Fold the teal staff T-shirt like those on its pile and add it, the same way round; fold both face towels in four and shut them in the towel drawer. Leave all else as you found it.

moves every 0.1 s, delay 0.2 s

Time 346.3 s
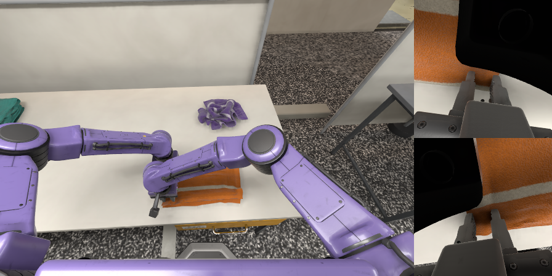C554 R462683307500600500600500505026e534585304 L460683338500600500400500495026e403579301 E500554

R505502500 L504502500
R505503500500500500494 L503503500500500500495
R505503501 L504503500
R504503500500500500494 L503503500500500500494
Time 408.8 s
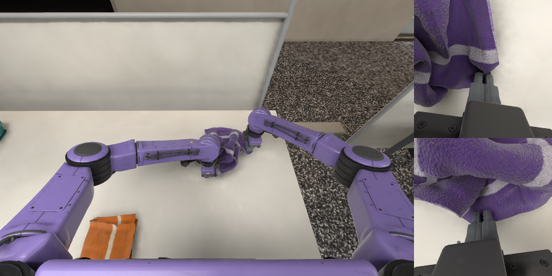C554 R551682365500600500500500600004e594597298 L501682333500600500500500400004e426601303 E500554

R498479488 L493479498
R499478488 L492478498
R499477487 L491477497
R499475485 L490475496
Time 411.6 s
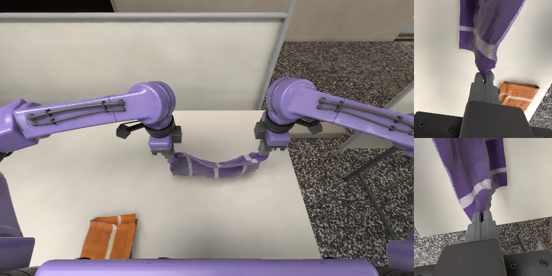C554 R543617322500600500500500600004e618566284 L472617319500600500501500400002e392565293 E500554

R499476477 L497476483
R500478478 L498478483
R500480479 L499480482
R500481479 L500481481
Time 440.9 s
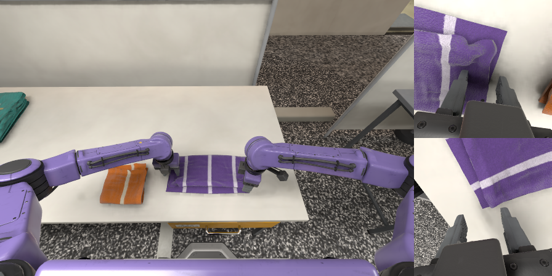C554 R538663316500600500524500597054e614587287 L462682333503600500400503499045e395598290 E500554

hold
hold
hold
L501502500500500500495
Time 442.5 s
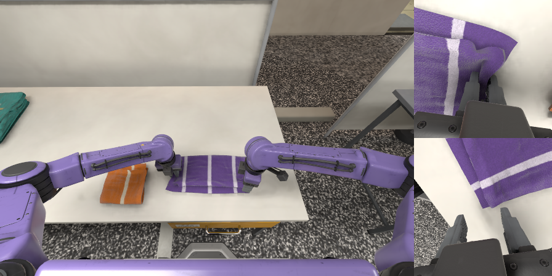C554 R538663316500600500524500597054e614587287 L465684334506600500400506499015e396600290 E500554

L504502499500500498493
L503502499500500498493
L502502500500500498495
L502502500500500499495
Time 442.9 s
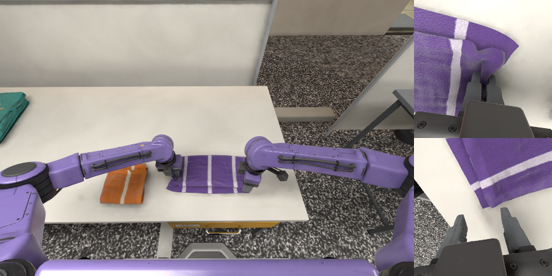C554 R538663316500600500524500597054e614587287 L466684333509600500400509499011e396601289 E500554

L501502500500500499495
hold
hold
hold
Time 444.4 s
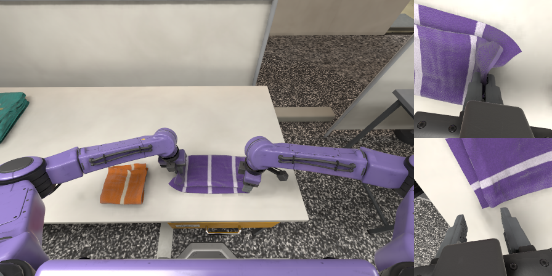C554 R538663316500600500524500597054e614587287 L473673333510599501401510499009e397597292 E500554

L516479500
L512485500
L507491500
hold
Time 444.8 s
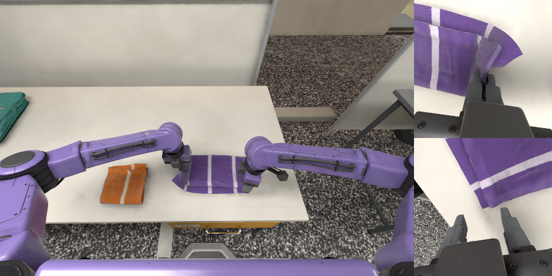C554 R538663316500600500524500597054e614587287 L477667333510599500401510499009e399595294 E500554

L501499500
hold
hold
hold
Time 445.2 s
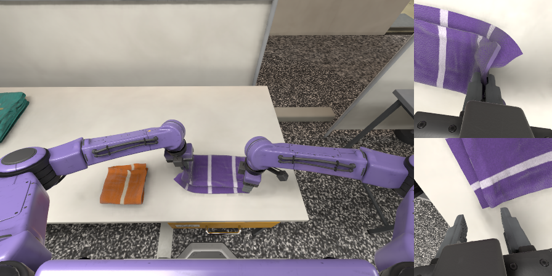C554 R538663316500600500524500597054e614587287 L479665333510599500401510499009e400594295 E500554

hold
hold
L500500501
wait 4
R505498498 L505495500500500502500
R511496496500501500500 L509491500500500504500
R519493493 L514487500500500505500
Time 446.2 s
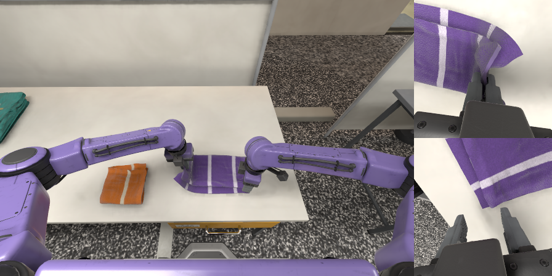C554 R538663316500600500524501597054e614587286 L479665334510599500401510499009e400594295 E500554

R524491491e518495479 L515486499500500506500
R527490489500501500500 L517486499500500506500
R529489488500501500497 L516487500500500506500
R531489487 L516487500500500506500e523493513
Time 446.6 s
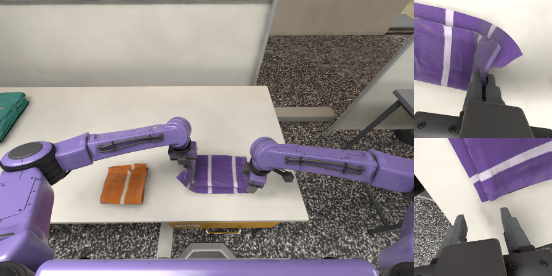C554 R543662314500600500525500597054e618586283 L482662334506600500400506499009e404592298 E500554

R533488487500501500500 L517488500500500506500e523494512
R534488487500502499500 L518487500500500506500
R534488487 L518488500500500506500
R534488487 L519488500500500506500
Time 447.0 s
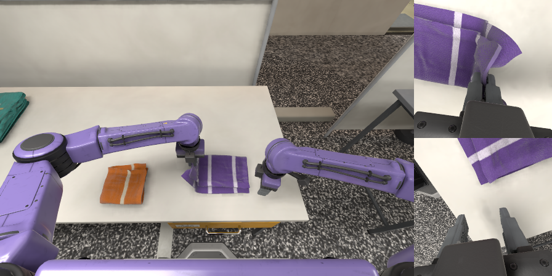C554 R552658310500600500526500597051e625583273 L487658334499600500400499499008e411589302 E500554

R533488487500501500500 L519489500500500506500
R531489488500501500500 L520489500500500506500
R528490488 L521489500500500506500
R525491490500501500500 L521490500500500506500e529493507
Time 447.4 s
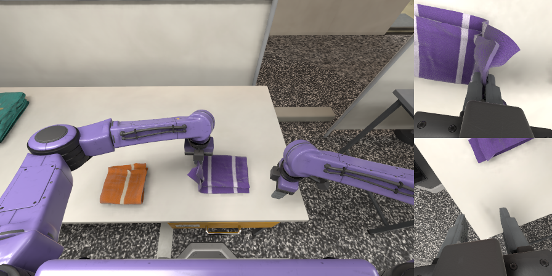C554 R563654306500600500527500596051e631579262 L493654334493600500400493499008e419586306 E500554

R521492491499501500500 L521490500500500505500
R514495495 L515493500
R508497497 L509496500500500502500
hold
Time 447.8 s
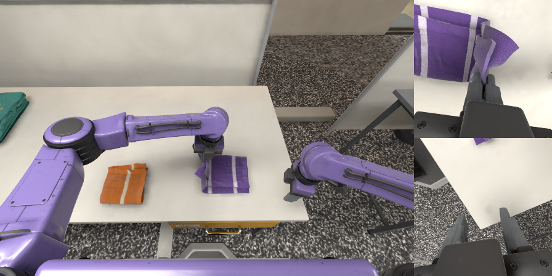C554 R571652303500600500528500596051e634576251 L499651334487599500401487499008e428584309 E500554

hold
hold
hold
hold
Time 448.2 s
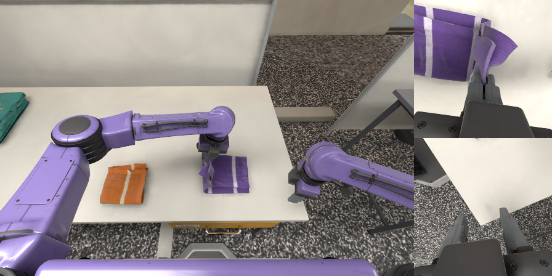C554 R573651302500600499528501596051e634576249 L502650334485599500401485499007e431583309 E500554

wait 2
L499500500 B500500498
R501500499500501500500 L498500500 B500500497
R502500498 B500500495
R502500497 L497500500500499501500 B500500493
R503500497500501500500 L496500500 B500500491
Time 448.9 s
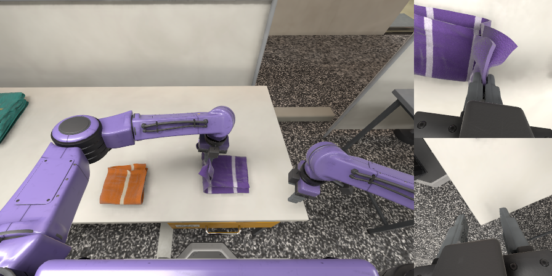C554 R573651302500600499528501596051e634576249 L502650334485599500401485499007e431583309 E500554

R503500497 L495499500500498500500 B500500490
R503500497500501500500 L493499500500498500500 B500500489
L491499500500498500500 B500500487
R502500498500501500500 L489500500500497500500 B500500486
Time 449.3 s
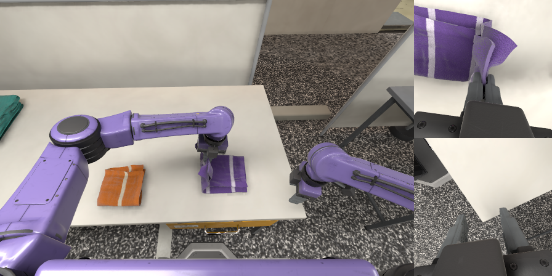C554 R574651302500600499530501596051e634575247 L501650334485599500401485498007e430583309 E500554

R502500498 L488500499500497500500 B500500485
R503500498500501500500 L487500499500497500500 B500500484
R503500497 L485500499500497501500 B500500482
R503500497500501500500 L484500499500496501500e486501497 B500500481
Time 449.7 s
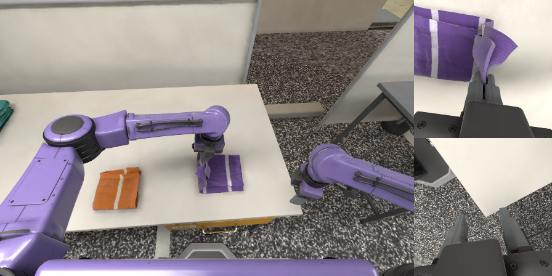C554 R575651301500600499530501595051e634575246 L498650334485599499401485495007e427582309 E500554

L482500499500496501500 B500500480
R502500498500501500500 L481500499500495500500 B500500479
L480500498499495500500 B500500478
R502499498 L479500498499495500500 B500500477
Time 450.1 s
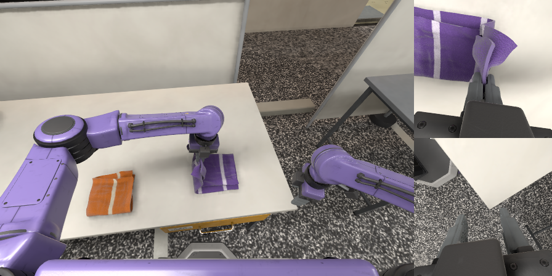C554 R575651300500600499531501595051e635575243 L492650334485599499402485491007e422582308 E500554

R502500498500501500500 L478500497499495501500 B500500476
R502500498 L477500497500495501500 B500500475
L476500496500494501500e478499492 B500500475
R501500499 L476500496500494500500 B500500475
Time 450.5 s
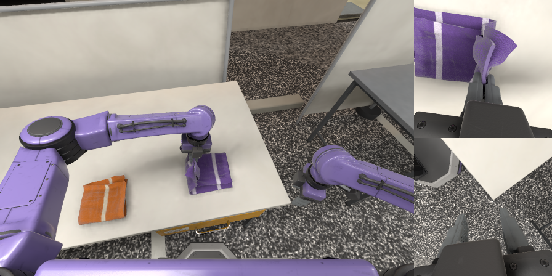C554 R576651300500600499532501595051e635575243 L487650333485599498402485486007e417581306 E500554

L475500495500494500500 B500500475
R500500499 L474500495500493500500 B500500474
L474500494500493500500 B500500474
R501500499 L474499493500493500500 B500500474
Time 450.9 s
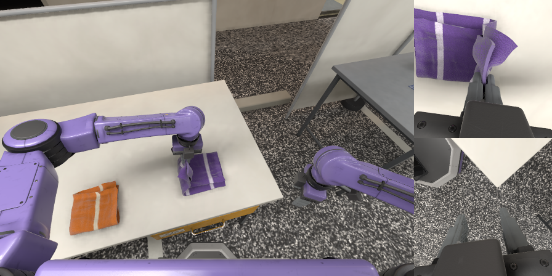C554 R576651299500600499533501595051e635575243 L479650332485599497403485480007e410581304 E500554

L474499493500494501500e476499487 B500500474
L474500493499494501500 B500500474
L474500492499494501500 B500500474
L474500492499493500500 B500500474
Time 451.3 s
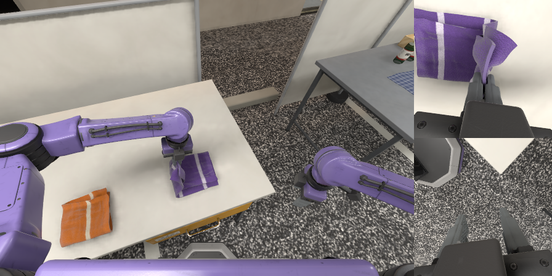C554 R577651299500600499533501595051e635575241 L470650330486599496405485472007e402580300 E500554

L475500491500493500500 B500500475
R499500500 L475500491500493500500 B500500475
L475500490500494500500 B500500476
L476500490500494500500 B500500477
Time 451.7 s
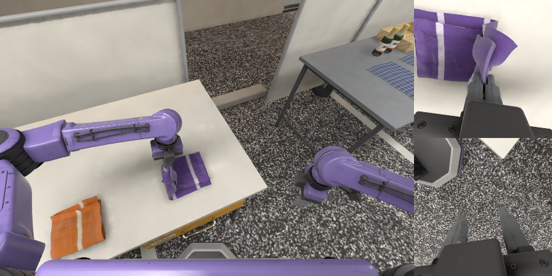C554 R577651299500600499532501595051e635575242 L463650328486599495407485466007e396579296 E500554

R499499501 L476500490499494500500e481499483 B500500478
R498499502 L477500490499494501500e482502483 B500500479
L478500490499494501500e484501484 B500500479
R498500502 L479500490500494501500 B500500481
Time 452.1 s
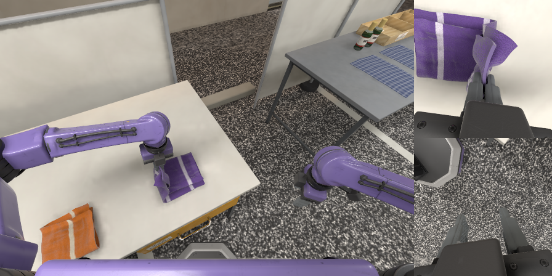C554 R576651299500600499532501595051e635575243 L456650325487599494410485459007e390578291 E500554

L480500490500495500500 B500500482
R498500501500499500500 L481500490500495500500 B500500483
R498500501 L482500490500495500500 B500500484
R498500502 L484499491500495500500 B500500485
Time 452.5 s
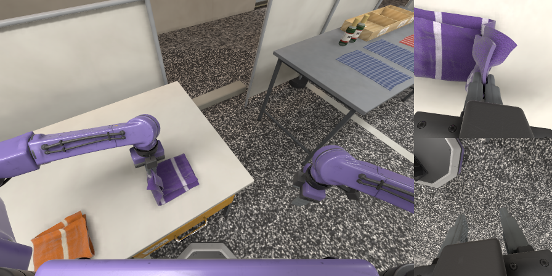C554 R576651300500600499532501595051e635575244 L449650322487599493413485453007e385578286 E500554

R498500503500499500500 L485500491500496501500 B500500487
R498500503 L486500492499496501500 B500500489
R497500503 L487500492 B500500490
R497500502500499500500 L488500493499497500500 B500500492
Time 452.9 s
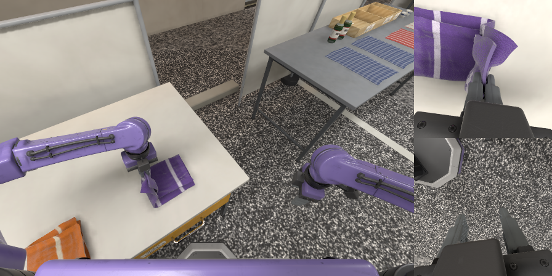C554 R575651300500600499532501595051e635575245 L444650319487599492415485449007e381578281 E500554

R497500502 L490500494500497500500 B500500493
R497500502500499500500 L492500495 B500500495
R497500502 L493500496500498500500 B500500496
R497500502500499500500 L494500496500498500500
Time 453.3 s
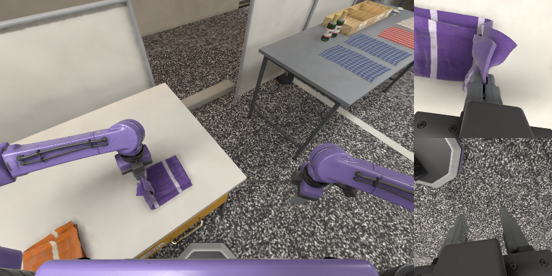C554 R574651301500600499531501595051e634575246 L440650316487599491417485446007e378577277 E500554

R497500502 L495500497
R497500502500499500500 L496500497
R498500502
R498500502501499500500 L498499498
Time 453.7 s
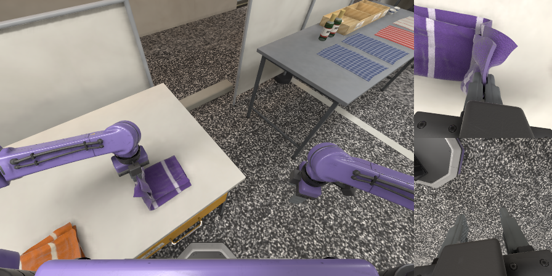C554 R574651302500600499530501595051e634575248 L438650315488599491418485444007e377577275 E500554

R499500501 L499499499
hold
hold
hold
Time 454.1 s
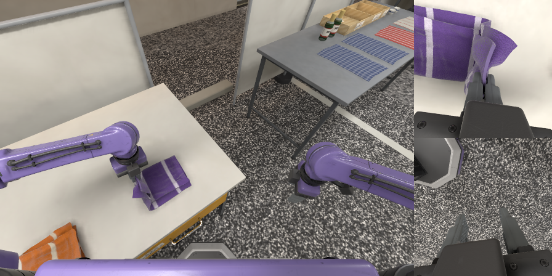C554 R573651302500600500529500596051e634576249 L438650315488599491419485444007e376577274 E500554

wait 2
L501500501
L508503504498500503500
L515507508496499506500
L521510511494499509500
L523512514494499510500
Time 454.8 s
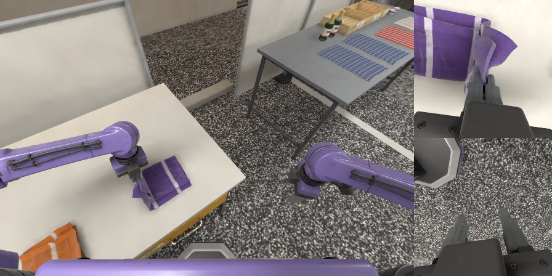C554 R573651303500600500529500596051e634576249 L438650315487599491419484444007e377577275 E500554

L523513515494500510500
L522514515494500510500
L521514514493500510500
L520515514493500510500
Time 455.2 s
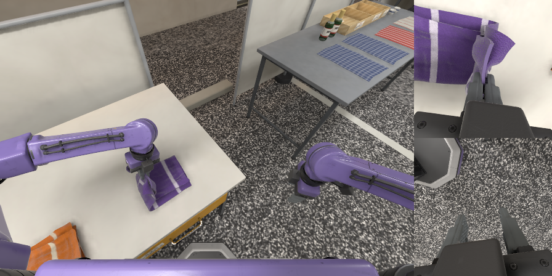C554 R573651302500600500529500596051e634576248 L445654319477596484422472445007e389577290 E500554

L520516514493500509500e541509528
L520517513493500509500e541513524
L519518513494500509500e541513521
L518518512494500510500
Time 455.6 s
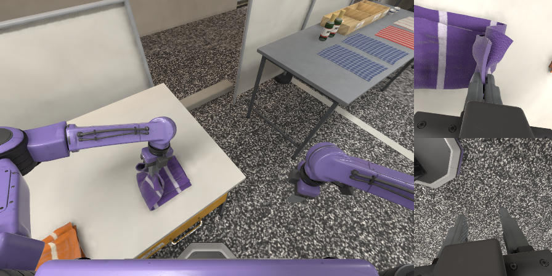C554 R573651302500600500529500596051e634576248 L451658323468592478425461447007e399579298 E500554

L517520512494500510500
L516519511494500509500
L512515508496500507500
hold
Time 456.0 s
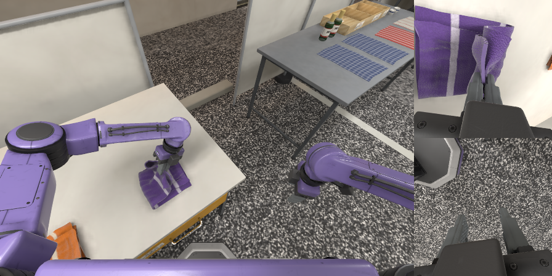C554 R573651302500600500529500596051e634576248 L456664327459587471429450450007e412583305 E500554

hold
hold
hold
hold
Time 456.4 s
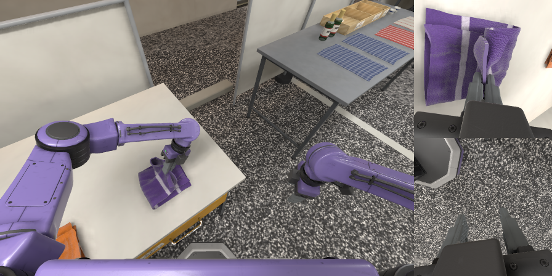C554 R573651302500600500529500596051e634576248 L459668329454583468433444452007e420585307 E500554

hold
L504505503497500503500
L507509505495500506500
L510514507494500508500
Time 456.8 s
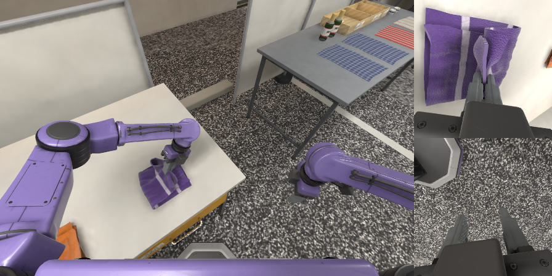C554 R573651302500600500529500596051e634576248 L459668329454583468432444452007e421585307 E500554

L511517508494500509500
L510519508494501509500
L510520507494501509500
L509520506494500508500
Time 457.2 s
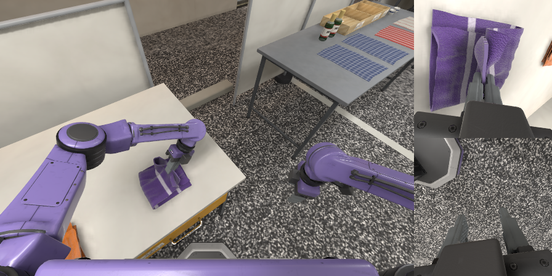C554 R573651302500600500529500596051e634576248 L462671331449578464437437455007e430588308 E500554

L509520505495500507500
L506515504
hold
hold
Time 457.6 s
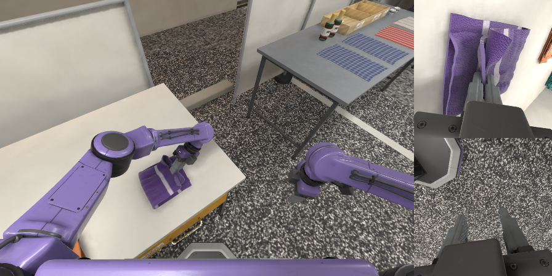C554 R573651302500600500529500596051e634576248 L465677333442570459443429460007e445596306 E500554

hold
L500500500
hold
hold
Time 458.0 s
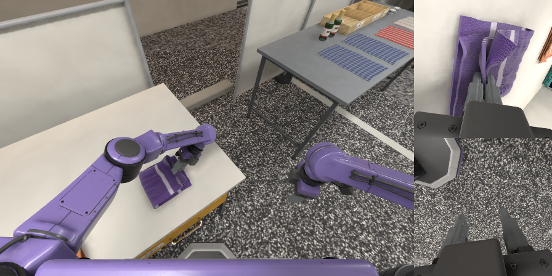C554 R573651303500600500529500596051e634576249 L466680334440568458444427461007e449598305 E500554

L502500501
L503501502
L505501503
L506501504501500499500
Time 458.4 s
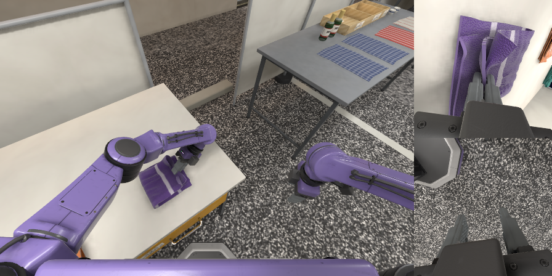C554 R573651302500600500529500596051e634576248 L466680334440569458444427461007e449598305 E500554

L506501504
L506501504
hold
L503501502
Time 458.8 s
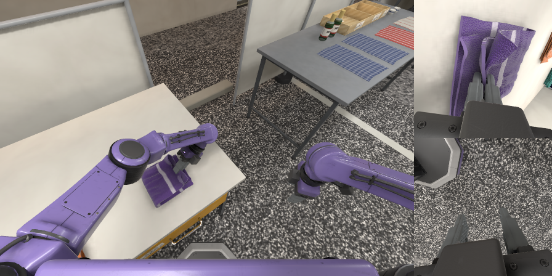C554 R573651302500600500529500596051e634576248 L467680335441569459443428460007e451599304 E500554

hold
hold
hold
hold
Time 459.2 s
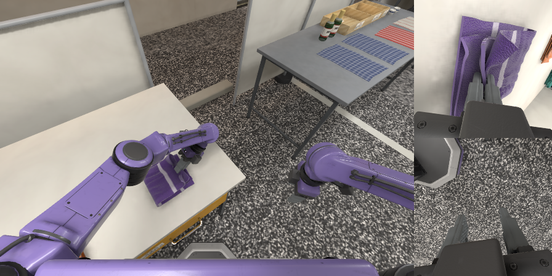C554 R573651302500600500529500596051e634576248 L469680336441569459443428460007e454600304 E500554

L499499499501500499504
L498497499501500499516
L498496499501500498500
L498496499501500498511e486496504
L498495499
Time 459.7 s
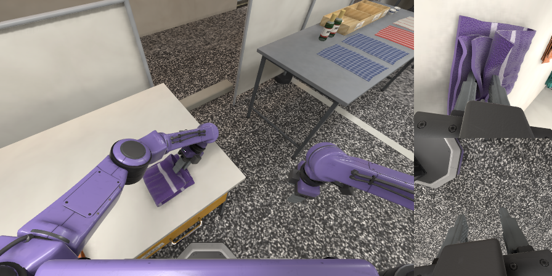C554 R573651303500600500529500596051e634576249 L468680336442570459443429459023e452599304 E500554

L499496500501500498500
L502495501503500496500
L505495504504500494500
L509494506506500492500
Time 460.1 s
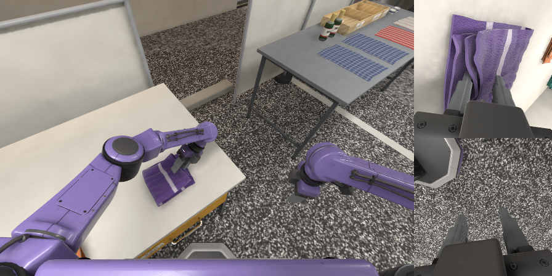C554 R573651302500600500529500596051e634576248 L468678335443572460441430459033e448597305 E500554

L513494510506500491503
L516495511507500490500
L517495512507500490504
L514494510507500490500
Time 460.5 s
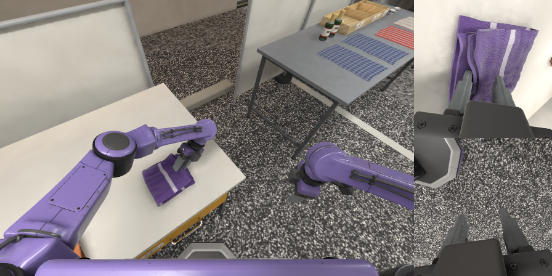C554 R573651302500600500529500596051e634576248 L471677337449578464436438455037e444595307 E500554

L512493508507499491500
L507491504507498491500
L503490501508497490504e470491502
L500488498508495490500e463490500
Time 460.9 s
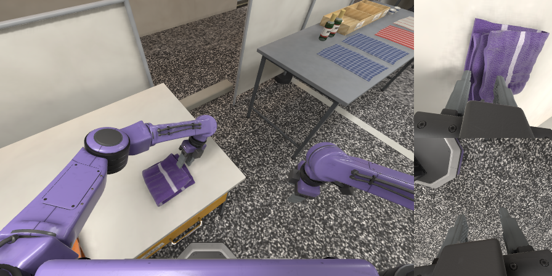C554 R573651302500600500529500596051e634576248 L475675340458586470430448450037e441592308 E500554

L497486496509494490500
L496484494509494490500
L494482493509494490504
L493481491509494490500
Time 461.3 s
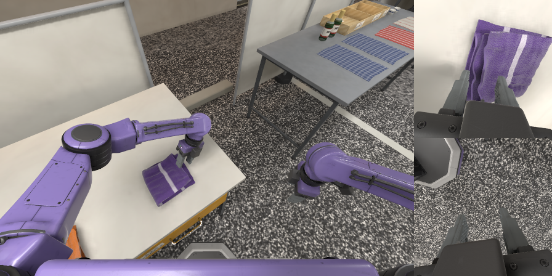C554 R573651302500600500529500596051e634576248 L475671340468592477428461443041e431589308 E500554

L491479489508494491500
L489478487508494491500
L486476485508494491504e455488484
L484475482509494490500
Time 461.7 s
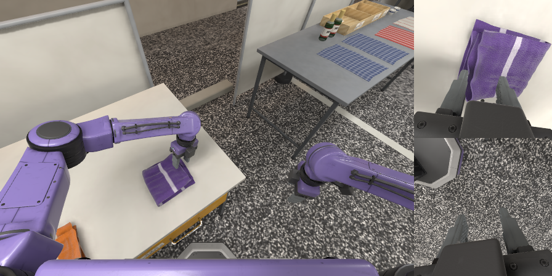C554 R573651302500600500529500596051e634576248 L473665337479597485428474435045e418584306 E500554

L483475481508494491500
L487481486506496493500
L492489491
hold
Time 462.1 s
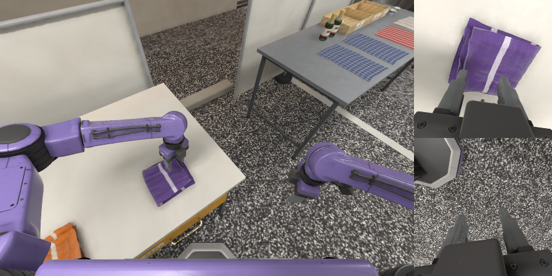C554 R573651302500600500529500596051e634576248 L468658332490599493431488429049e404580301 E500554

hold
hold
hold
hold
